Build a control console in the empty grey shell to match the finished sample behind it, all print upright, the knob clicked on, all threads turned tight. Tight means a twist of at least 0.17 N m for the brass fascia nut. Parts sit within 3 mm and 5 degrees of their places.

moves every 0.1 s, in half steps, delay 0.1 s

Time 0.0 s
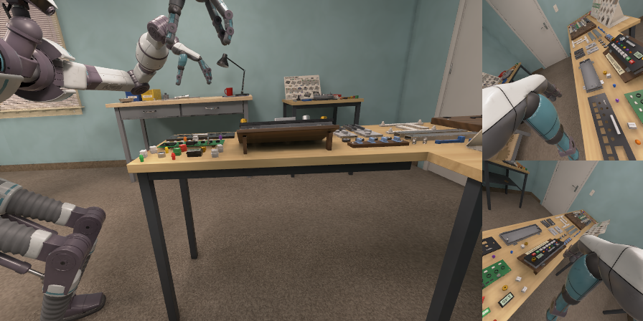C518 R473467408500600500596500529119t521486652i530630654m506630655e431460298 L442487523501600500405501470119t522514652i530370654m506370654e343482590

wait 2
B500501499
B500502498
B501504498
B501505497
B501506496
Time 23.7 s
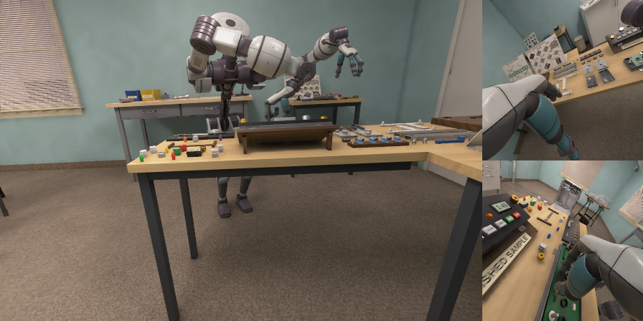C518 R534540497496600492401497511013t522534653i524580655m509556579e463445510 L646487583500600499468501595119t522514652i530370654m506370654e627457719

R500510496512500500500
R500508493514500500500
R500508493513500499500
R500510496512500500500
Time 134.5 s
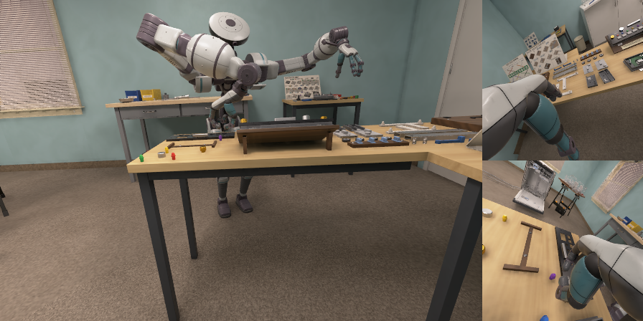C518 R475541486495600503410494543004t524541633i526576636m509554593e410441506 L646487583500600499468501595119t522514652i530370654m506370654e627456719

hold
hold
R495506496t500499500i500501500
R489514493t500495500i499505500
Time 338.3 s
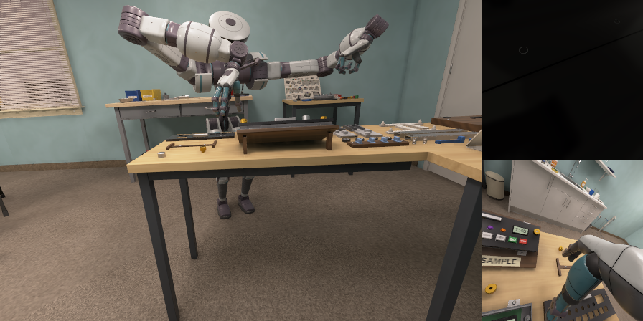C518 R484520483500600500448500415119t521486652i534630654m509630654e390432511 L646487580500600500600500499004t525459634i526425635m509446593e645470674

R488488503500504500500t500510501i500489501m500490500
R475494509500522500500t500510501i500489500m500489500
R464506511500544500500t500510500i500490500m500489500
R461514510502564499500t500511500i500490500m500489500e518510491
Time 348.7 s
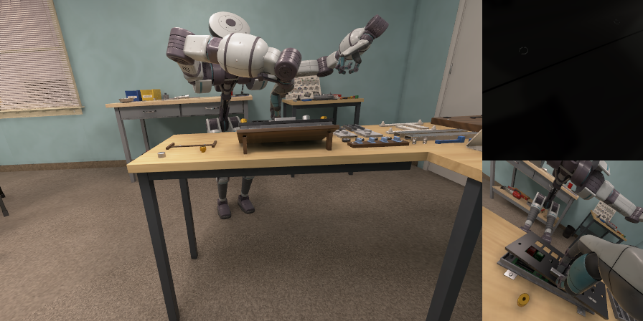C518 R534534494499599511503489599006t523547652i532574653m509572654e440456498 L646487580500600500600500499004t525459634i526425635m509446593e645470674

R500504500
R500504500
R500506500
R500508500t499522491i500491497
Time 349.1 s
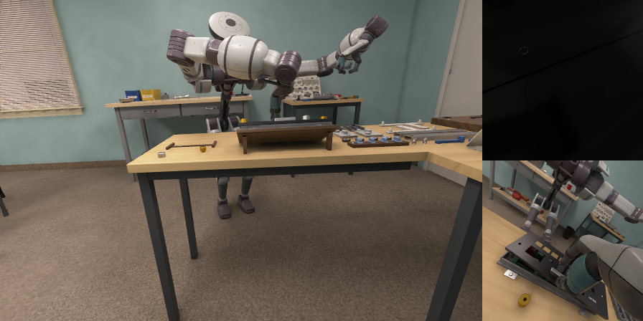C518 R534536494499599512503488599006t523547652i532574653m509572654e440458498 L646487580500600500600500499004t525459634i526425635m509446593e645470674

R500508500
R500506500
R500510500
R500512500
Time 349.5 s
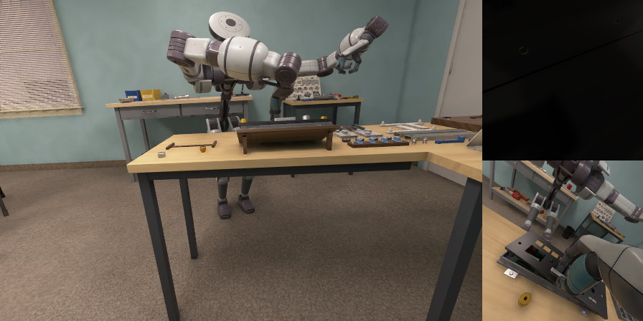C518 R534537494499599512503488599006t522546652i534574653m509572653e440458498 L646487580500600500600500499004t525459634i526425635m509446593e645470674

R500500500
hold
R500500500
hold
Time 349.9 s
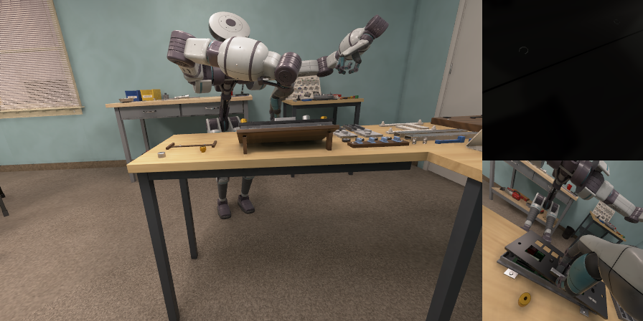C518 R534537494499599512503488599006t522546652i534574653m509571653e440459498 L646487580500600500600500499004t525459634i526425635m509446593e645470674

hold
hold
hold
R500498500
R500496500
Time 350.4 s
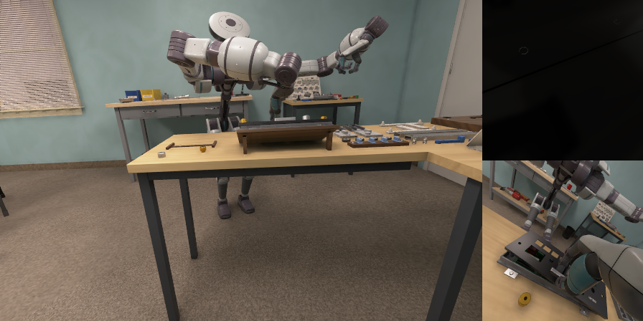C518 R534537494499599512503488599006t522546652i534574653m509571653e440458498 L646487580500600500600500499004t525459634i526425635m509446593e645470674

R499498498504498500500
R496500498506496499500
R499506498
R500508500
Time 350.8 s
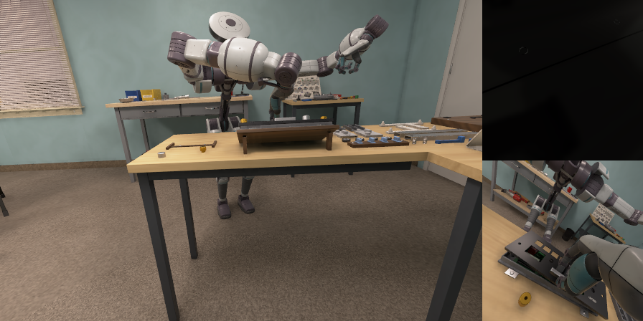C518 R534537493499599514501486599006t522546652i534574653m509571653e440459498 L646487580500600500600500499004t525459634i526425635m509446593e645470674

R501508502
R500510500
R500500500
Rm499487494
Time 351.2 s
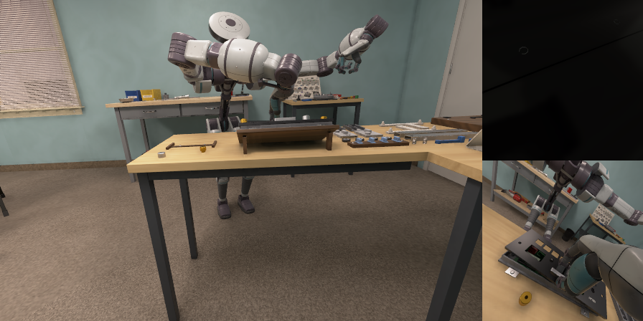C518 R534537493499599515501485599006t522546652i534574653m509571653e441460498 L646487580500600500600500499004t525459634i526425635m509446593e645470674

hold
hold
hold
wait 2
R500498500
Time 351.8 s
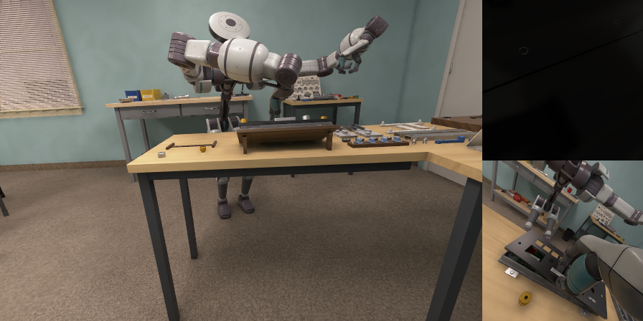C518 R534537493499599514501486599006t522546652i534574653m509571653e441460498 L646487580500600500600500499004t525459634i526425635m509446593e645470674

R500496500
R500498500502500499500
R502500499503498498500
R501502497503498498500
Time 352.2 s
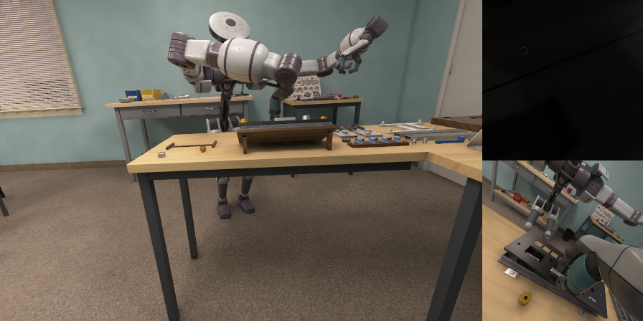C518 R534537493499599515501485599006t522546652i534574653m509572654e441460498 L646487580500600500600500499004t525459634i526425635m509446593e645470674

R502506499
R500508500
R500508500
R501512502
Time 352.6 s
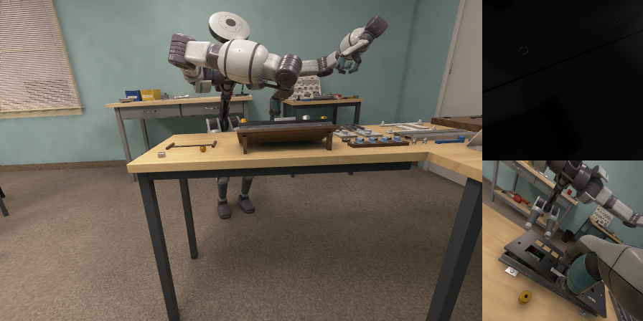C518 R534537493500599516500484599006t522546652i534574653m509572654e441461498 L646487580500600500600500499004t525459634i526425635m509446593e645470674

R501516502
R500500500500500500500
hold
hold
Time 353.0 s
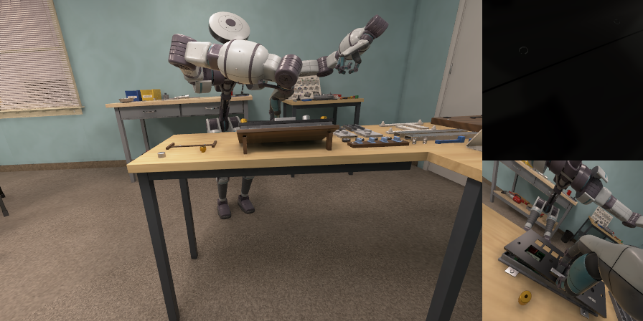C518 R534537493500599517501483599006t522546652i534573653m509571653e441462498 L646487580500600500600500499004t525459634i526425635m509446593e645470674

hold
hold
hold
hold
R501498502
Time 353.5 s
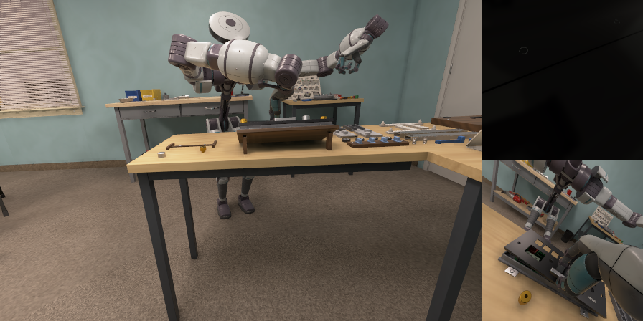C518 R534537493500599516500484599006t522546652i534573653m509571654e441462498 L646487580500600500600500499004t525459634i526425635m509446593e645470674

R501496502502498499500
R503498501504494500500
R502502499506494499500
R502504499
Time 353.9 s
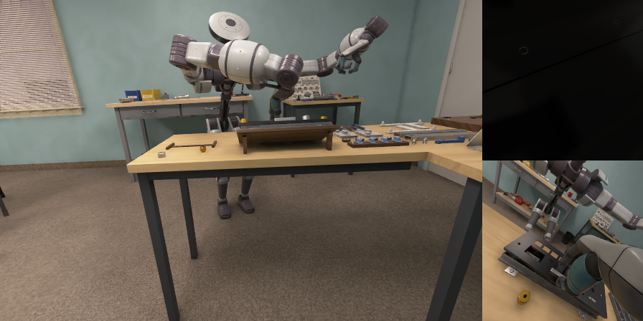C518 R534537493500598519498481598006t522546652i534574653m509571654e442462498 L646487580500600500600500499004t525459634i526425635m509446593e645470674

R499504498502498499500
R500506500
R500508500
R500512500
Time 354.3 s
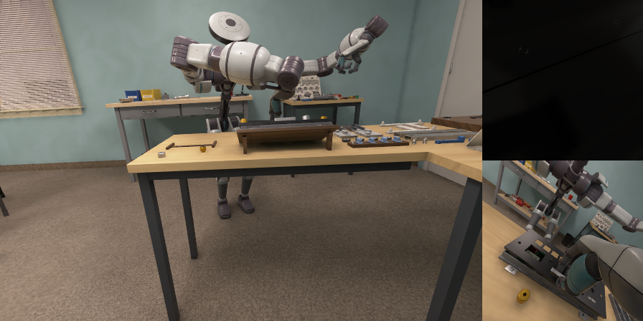C518 R534538493501598520496480598006t522546652i534573653m509571654e443464498 L646487580500600500600500499004t525459634i526425635m509446593e645470674

R500514500
R500500500
hold
hold
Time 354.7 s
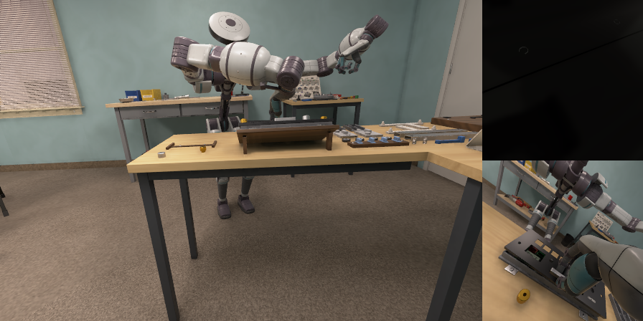C518 R534538493500598520496480598006t522546652i534573653m509571654e443464498 L646487580500600500600500499004t525459634i526425635m509446593e645470674

hold
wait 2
R500500500
R500498500
R500496500
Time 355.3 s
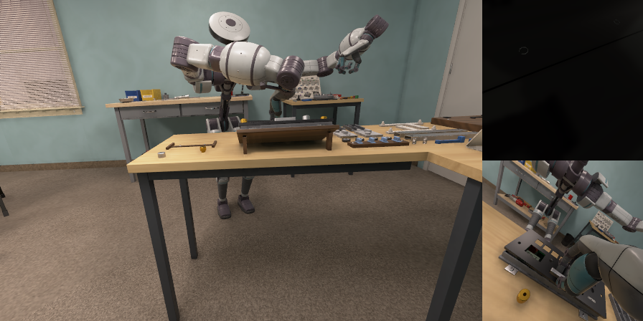C518 R534538493500598520496480598006t522546652i534573653m509571654e443464498 L646487580500600500600500499004t525459634i526425635m509446593e645470674

R500498500500498500500
R501500497502496499500
R501502497
R500504500
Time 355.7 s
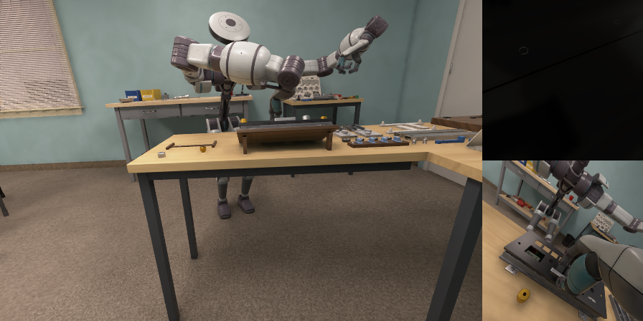C518 R534537493500598520495480598006t522546652i534574653m509571654e443464498 L646487580500600500600500499004t525459634i526425635m509446593e645470674

R500504500
R500506500
R500510500
R500514500
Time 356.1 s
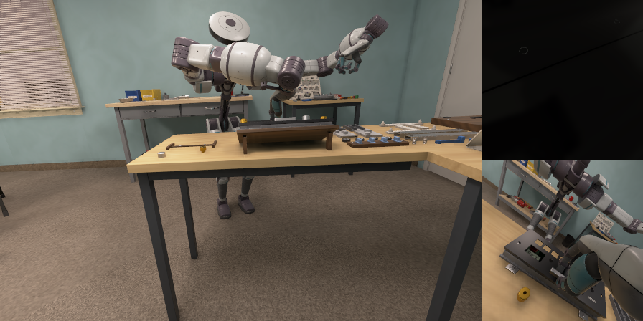C518 R534538493500598521495479598006t522546652i534573653m509571654e444464498 L646487580500600500600500499004t525459634i526425635m509446593e645470674

R500500500
hold
hold
hold
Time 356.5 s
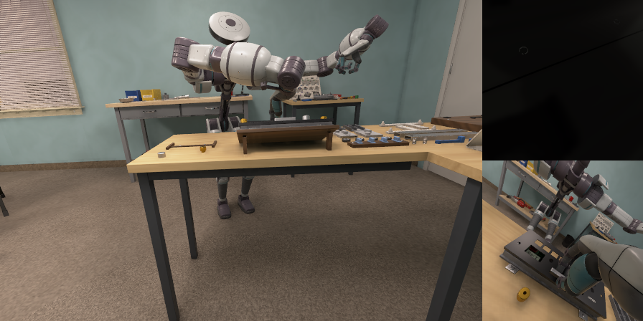C518 R534538493500598521495479598006t522546652i534573653m509571654e444464498 L646487580500600500600500499004t525459634i526425635m509446593e645470674

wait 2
Rt500523492i498491497
R500498500
hold
R498496501499498498500
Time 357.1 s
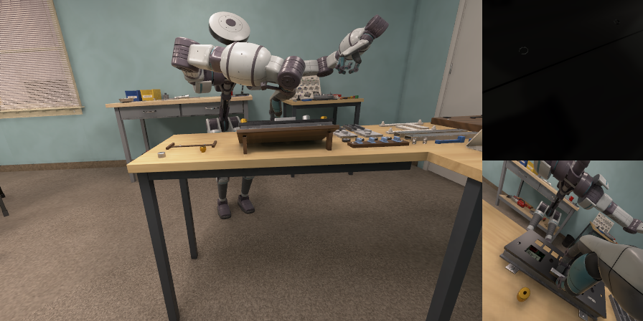C518 R534538493500598521495479598006t522546653i533573653m509571654e444464498 L646487580500600500600500499004t525459634i526425635m509446593e645470674

R497498502
R497498502
R498502501
R500504500
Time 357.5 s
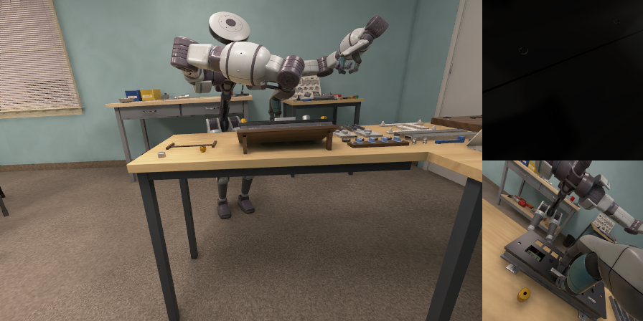C518 R534537493501598520494480598006t522546653i533574653m509571654e443464498 L646487580500600500600500499004t525459634i526425635m509446593e645470674

R500506500
R500506500
R500508500
R501510502
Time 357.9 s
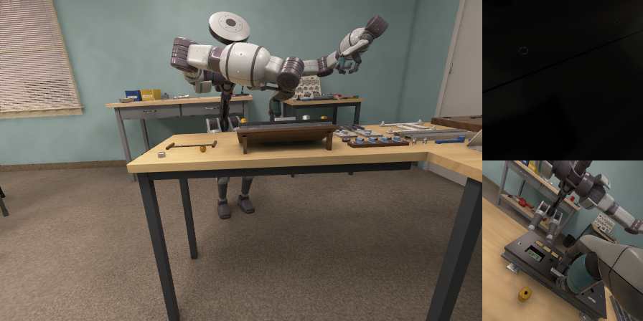C518 R534538493501598520494480598006t522546653i533574653m509571654e443464498 L646487580500600500600500499004t525459634i526425635m509446593e645470674

R501512502
R500500500
hold
hold
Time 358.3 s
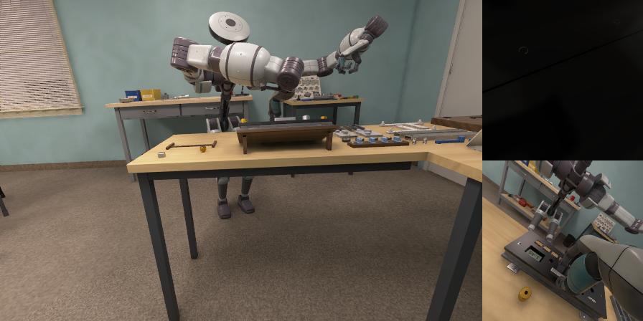C518 R534538493501598520494480598006t522546653i533574653m509571654e443464498 L646487580500600500600500499004t525459634i526425635m509446593e645470674

hold
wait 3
R501500502497500499500
R500500504494500499500
R500498504493498500500
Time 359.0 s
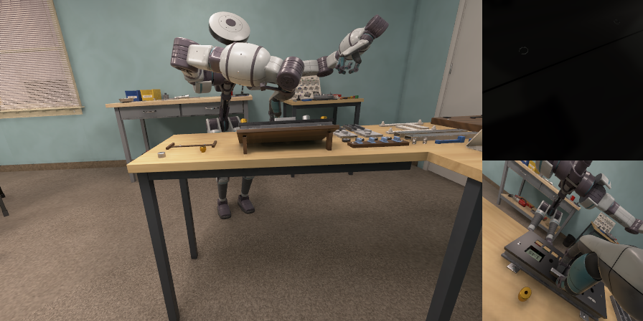C518 R534538493501598519494481598006t522546653i533574653m509571654e442464498 L646487580500600500600500499004t525459634i526425635m509446593e645470674

R500498504493498500500
R500496504490500499500
R499496503490500499500
R499496503491500501500
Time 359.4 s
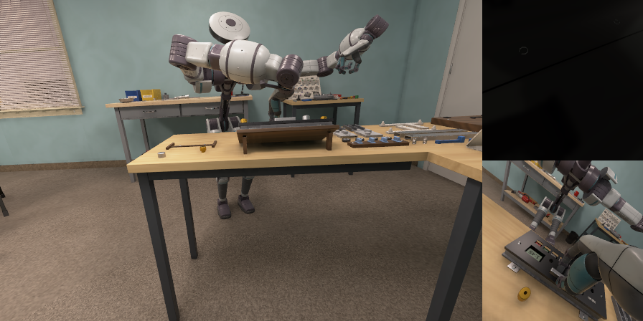C518 R534538494501599514493486599006t522546653i533574653m509571654e441461498 L646487580500600500600500499004t525459634i526425635m509446593e645470674

R500496504491500501500
R501496502492500498500
R499498503492500498500
R499498503
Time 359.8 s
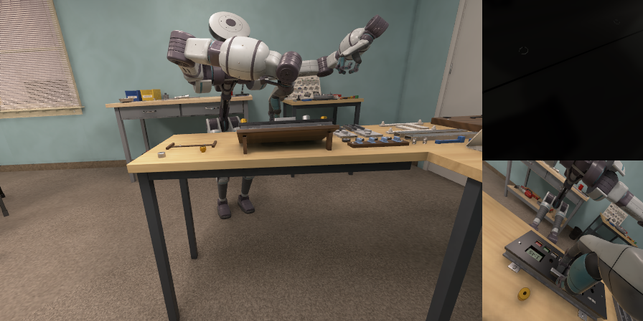C518 R534538494501600505493495600006t522546653i533574653m509571654e440458498 L646487580500600500600500499004t525459634i526425635m509446593e645470674

R501498502496500500500
hold
hold
R500498500500500500500
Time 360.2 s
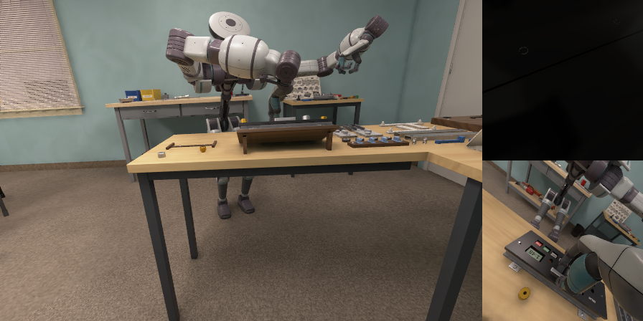C518 R534538494501600502493498600006t522546653i533574653m509571654e439457498 L646487580500600500600500499004t525459634i526425635m509446593e645470674

hold
R501500497
R501502497
R500504500499500503500
R500508500
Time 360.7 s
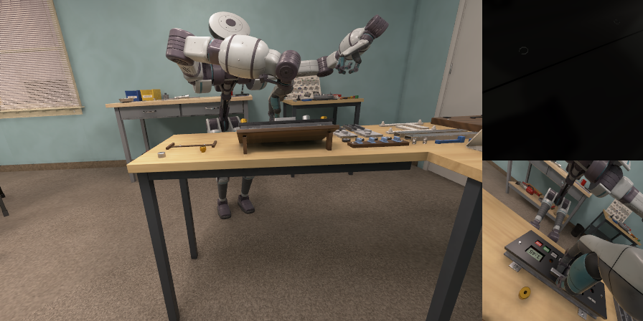C518 R534538494501600502493498600006t522546653i533574653m509571654e439457498 L646487580500600500600500499004t525459634i526425635m509446593e645470674

R500508500500500500500
R500508500
R500508500
R500510500
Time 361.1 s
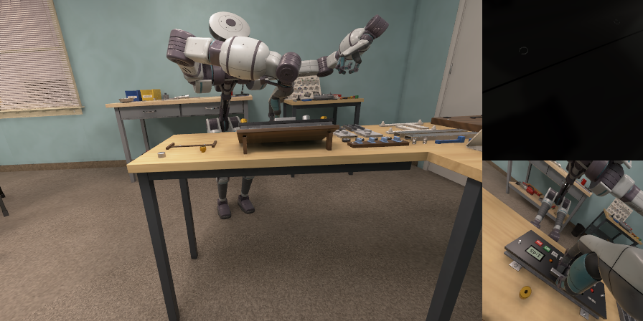C518 R534540494500600501493499600006t522546653i533574653m509571654e440458498 L646487580500600500600500499004t525459634i526425635m509446593e645470674

R500508500
hold
R500500500
hold
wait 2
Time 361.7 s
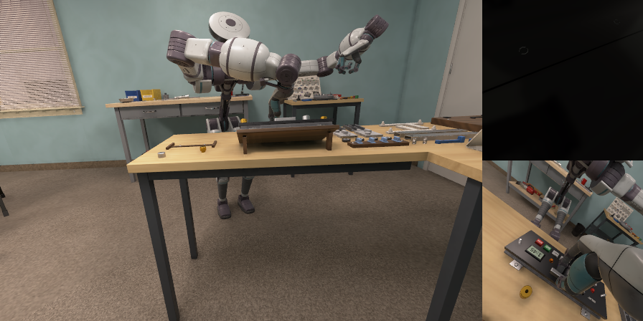C518 R534541494500600501493499600008t522545653i533575653m509572654e440458498 L646487580500600500600500499004t525459634i526425635m509446593e645470674

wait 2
Rt500512496i499494498m499492496
Rt500501500i500499500m500499500
Rt500499500i500501500m500501500
hold
Rt500500499i500501500m500501500
Rt500499500i500501500
Rt500496500i500505500m500504500
Rt499489500i500511501m500511500
Rm500511500
hold
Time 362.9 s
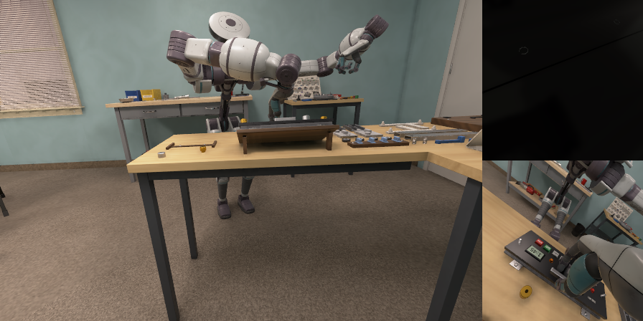C518 R534541494500600501493499600019t522540653i533580654m509577654e440458498 L646487580500600500600500499004t525459634i526425635m509446593e645470674

Ri501505501
Ri501505501m500504501
R499498503i501505501m500504501
R499488503i501506501
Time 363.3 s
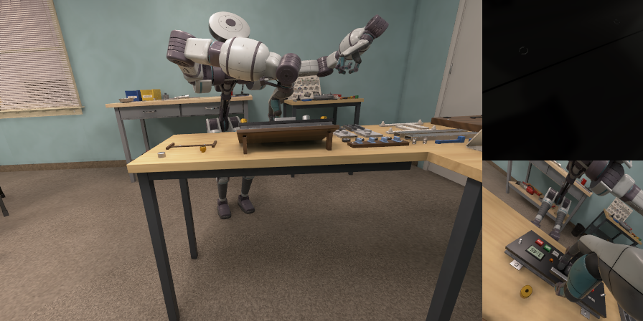C518 R534540494500600501493499600030t521533653i533584654m509583653e440458498 L646487580500600500600500499004t525459634i526425635m509446593e645470674

R497476499500488500500m500503501
R494468494500466500500i500504500m500499500
R489470486499442503500i500498500m500497500
R483480477499420503500i500496500
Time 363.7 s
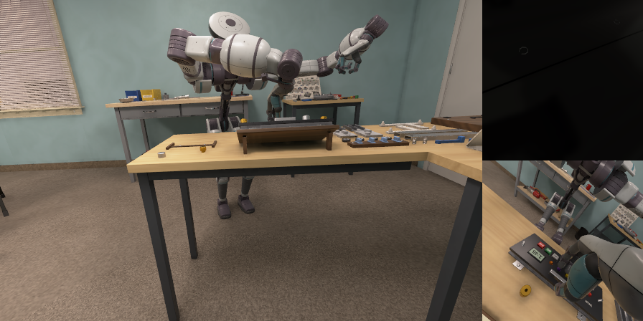C518 R533536493501600502481498598035t521533653i534590655m509586655e441456499 L646487580500600500600500499004t525459634i526425635m509446593e645470674

R477494472499408503500i500495500e551486510
R474504469500402504500i500496500e542482511
R471512469499404506500i500497500e536456515
R470520467499408506500e519454512
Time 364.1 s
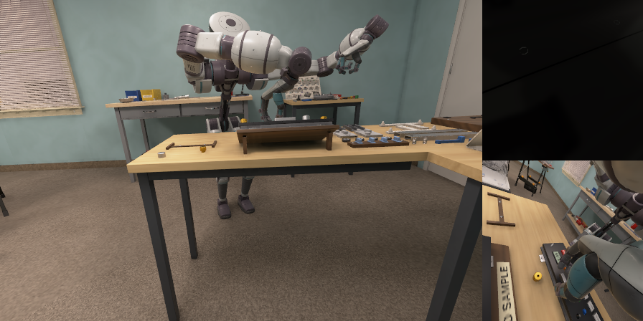C518 R528534487499600502425498566031t521532653i534585655m509583654e451454501 L647487580500600500600500499004t525459634i526425635m509446593e645470674

R476522473499428506500e506476506
R486522485499464503500e500496500
R496514493
R499508498
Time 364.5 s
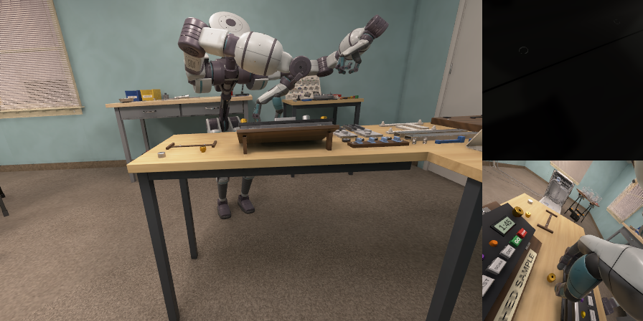C518 R523538482496600502403496522031t521532653i534584655m509583654e453448502 L646487580500600500600500499004t525459634i526425635m509446593e645470674

R501502502498500501500
hold
R500500500
hold
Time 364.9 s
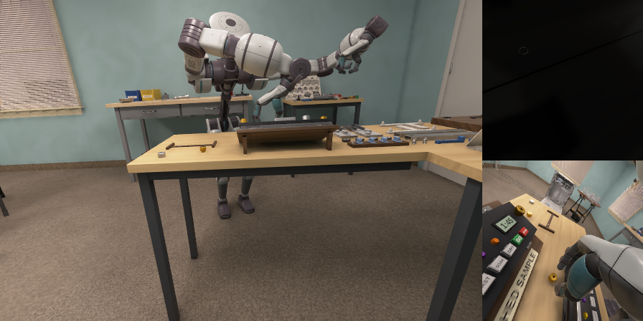C518 R523539482496600501402496522031t521532653i534584655m509583654e453448502 L646487580500600500600500499004t525459634i526425635m509446593e645470674

hold
R497506495
R494514490
R491526486
R491534486
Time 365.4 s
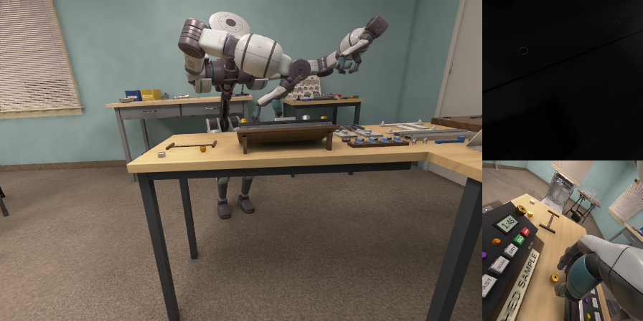C518 R522540481496600501402496522031t521532653i534584655m509583654e453449502 L646487580500600500600500499004t525459634i526425635m509446593e645470674

R495530492
R498520497
hold
hold
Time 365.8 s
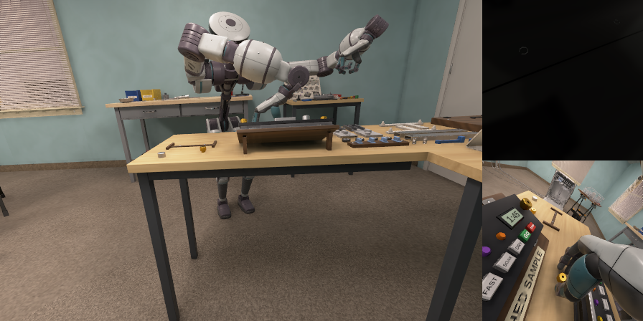C518 R521546479496600501403496522031t521532653i534584655m509583654e452453501 L646487580500600500600500499004t525459634i526425635m509446593e645470674

hold
Rt500502500i500496500m500497500
Rt500504500i500494500m500495500
Ri500494500m500495500
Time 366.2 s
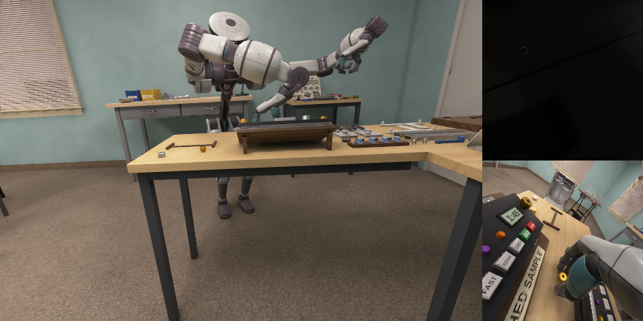C518 R521547479496600501402496522028t521533653i534582655m509582654e453453501 L646487580500600500600500499004t525459634i526425635m509446593e645470674

Rt500503501i499494500m500495500
Rt500503501i500494500m500495500
Rt500504500i500494500m500495500
Rt500506500i500494500m500495500
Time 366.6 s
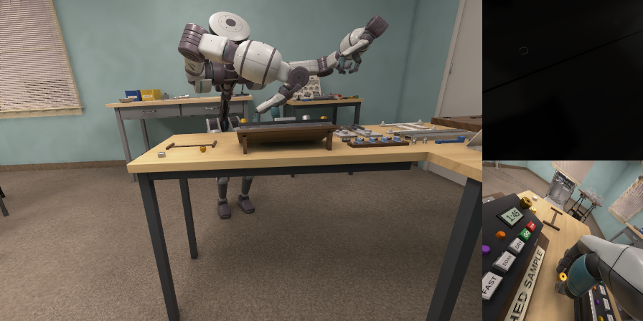C518 R521547479496600501402496522017t521537654i534574655m509575655e453453501 L646487580500600500600500499004t525459634i526425635m509446593e645470674

Rt500502500i500493500m500498500
Rt500504499i499497499m500498499
Rt501510497i499496498m500496498
Rt501514495i498496497m499495497
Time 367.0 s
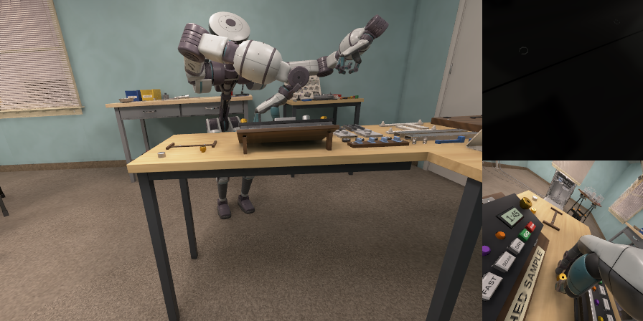C518 R521546479496600501402496522013t521538654i534570655m509573655e452453501 L646487580500600500600500499004t525459634i526425635m509446593e645470674

Rt501511497i499496498
R500494500
R498482501i499495498m500495498
R498468504500486500500
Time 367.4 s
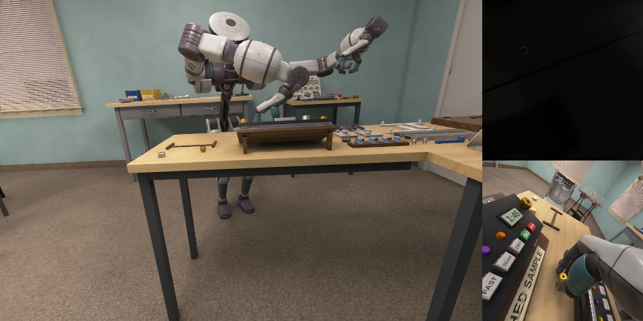C518 R521546479496600501402496522011t522540653i534571655m508573654e452453501 L646487580500600500600500499004t525459634i526425635m509446593e645470674

R494460506500462500500
R489458512500436500500t500511497e472442508
R483462518500414500500t500512497i499494499m500494498e459434509
R476468522498404501500t501513496i499494498e436440507
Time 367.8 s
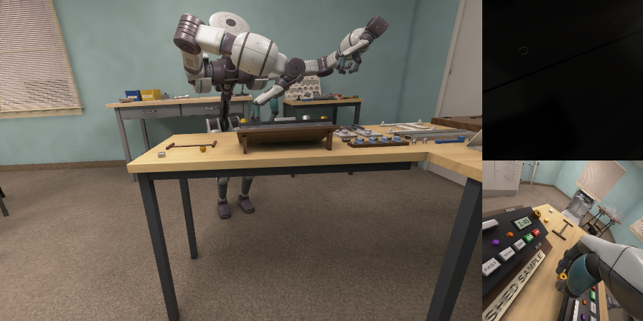C518 R519538481496600500401496486011t522540653i534570654m509573654e449445502 L647487580500600500600500499004t525459634i526425635m509446593e645470674

R473476524498400501500m500493497e420444508
R472482523500398500500e407450509
R473488524500396500500e393460510
R473488524501396497500e378466516
